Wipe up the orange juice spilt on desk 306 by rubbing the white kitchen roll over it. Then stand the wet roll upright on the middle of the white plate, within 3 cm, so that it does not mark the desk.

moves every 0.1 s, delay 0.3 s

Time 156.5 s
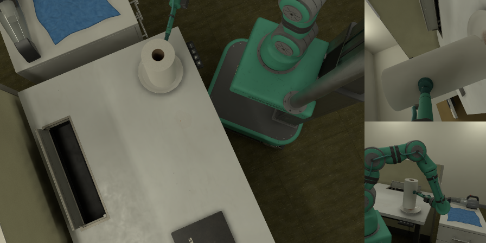C582 R481788356476502403520598497000e543709395

hold
hold
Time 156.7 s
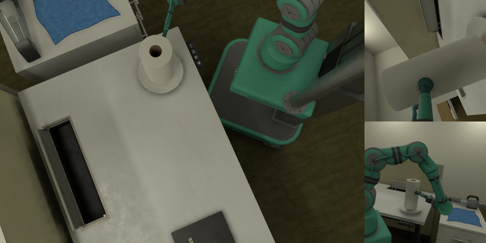C582 R480789357476502403520598497000e543709396

R501506498
R501513498
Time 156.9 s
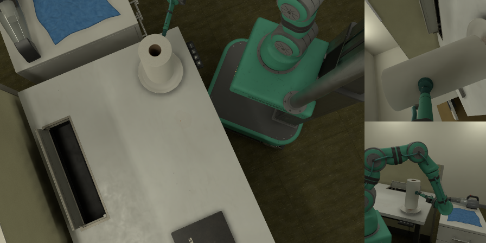C582 R480788357475502403520598497000e543709396

R501515498
R501512498
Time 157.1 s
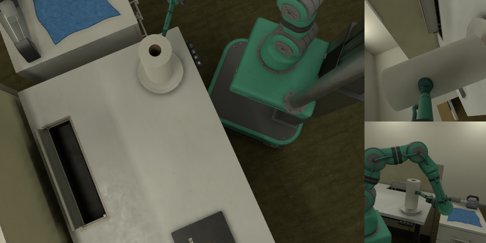C582 R480790357475502403520598497000e543710397

R501508498
R500505499
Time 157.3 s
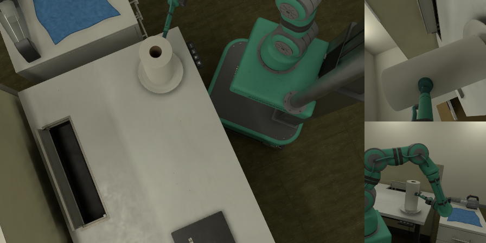C582 R480793357475501403520598496000e541712398

hold
hold
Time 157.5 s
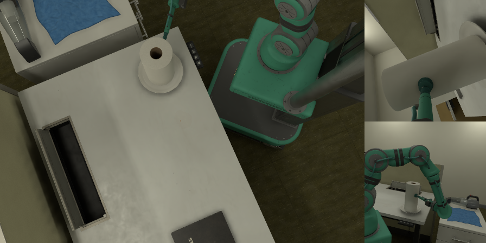C582 R480795357475502403520598496000e540713398

hold
R500501499500500501530
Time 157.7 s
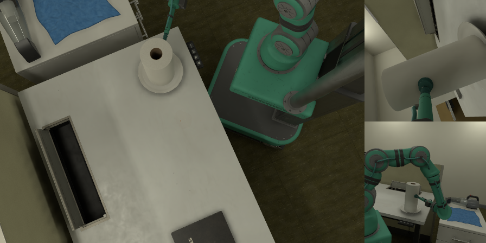C582 R480796357475501403520598496000e540714399

hold
hold
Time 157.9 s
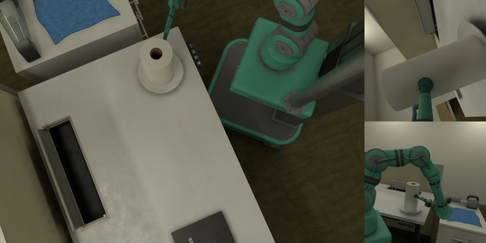C582 R480796357475502403520598496000e540714399

hold
hold
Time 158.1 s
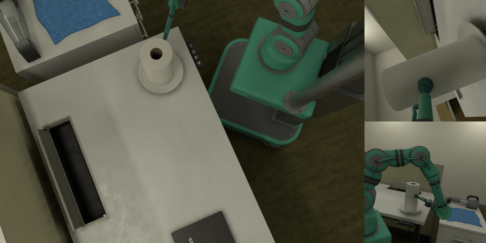C582 R480796357475501403520598496000e540714399

R501498500500500500500
R502498503
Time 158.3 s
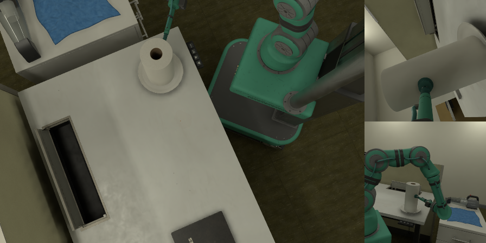C582 R480796357475501403520598496040e540714399

R503499508
R504498516
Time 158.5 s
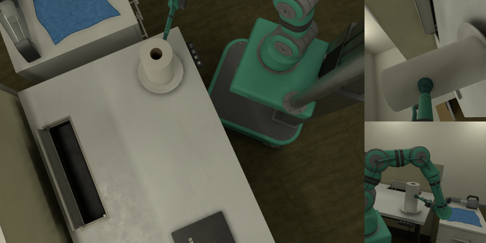C582 R480796357475501403520598496040e540714399

R507495525
R508486529
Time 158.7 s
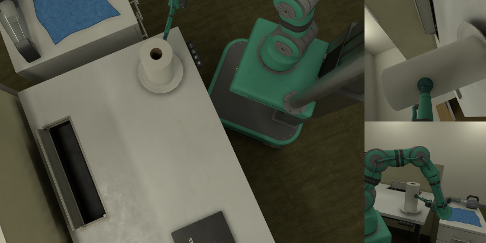C582 R480796358475501403520598496040e540714400

R507472528
R506463522
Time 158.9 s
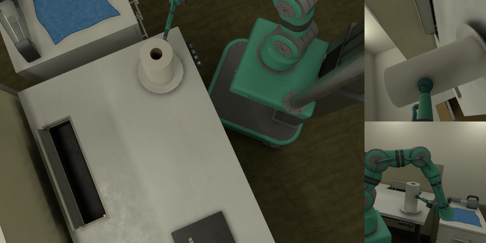C582 R482795364475501403520598496040e542714402

R505462516
R504468511
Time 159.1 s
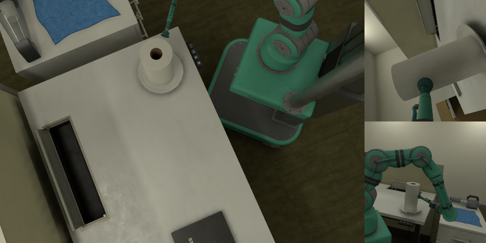C582 R483790370475501403520598496040e545712404

R502476508
R501485504
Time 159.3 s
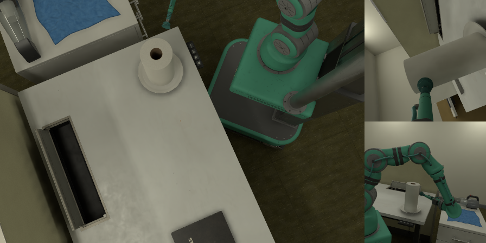C582 R484781374475502403520598497040e548707403

R501493502
hold
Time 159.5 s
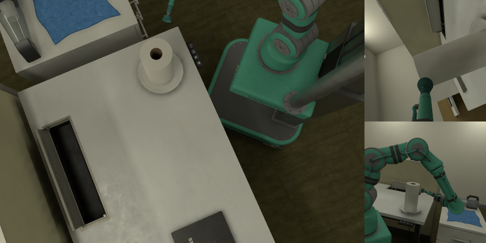C582 R485776376475502403520598497040e550705402

hold
hold
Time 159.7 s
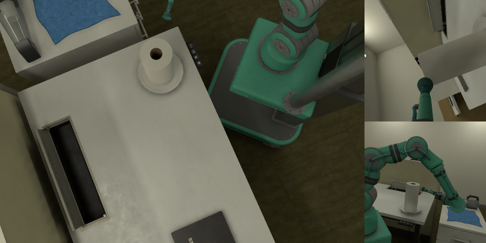C582 R485774376475502403520598497040e550704402

hold
hold
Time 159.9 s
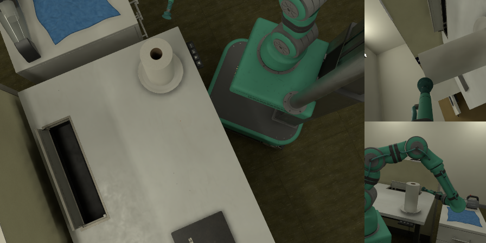C582 R485774376475501403520598496040e550704402

hold
hold
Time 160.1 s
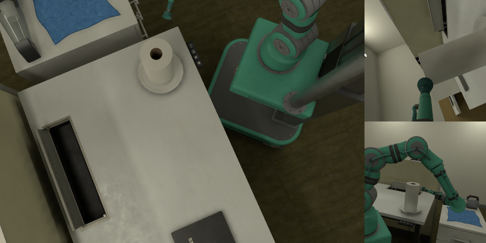C582 R485774376475501403520598496040e550704402

hold
hold
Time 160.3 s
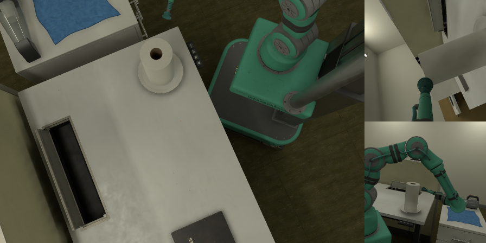C582 R485775376475501403520598496040e550704402

hold
hold
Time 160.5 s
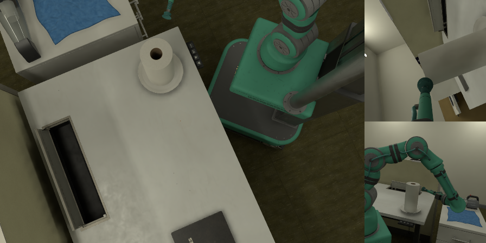C582 R485775376475501403520598496040e550704402

hold
hold
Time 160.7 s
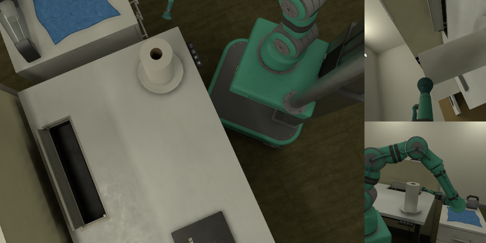C582 R485775376475501403520598496040e550704402

hold
hold
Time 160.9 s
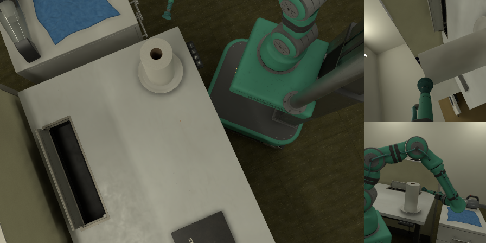C582 R485775376475501403520598496040e550704402

hold
hold
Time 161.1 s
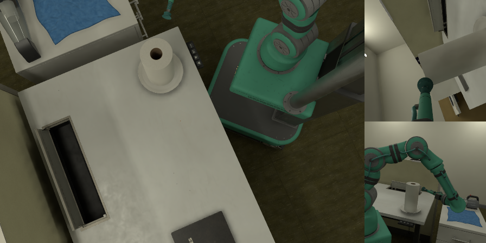C582 R485775376475501403520598496040e550704402

hold
hold
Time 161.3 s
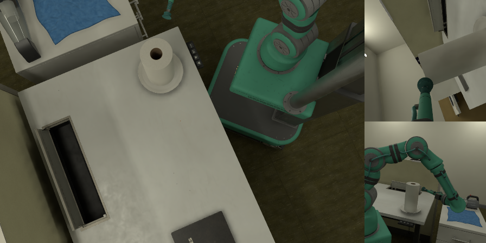C582 R485775376475501403520598496040e550704402

hold
hold
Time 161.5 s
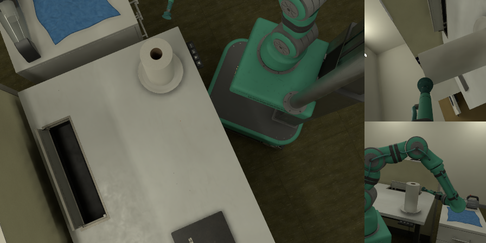C582 R485775376475501403520598496040e550704402

done
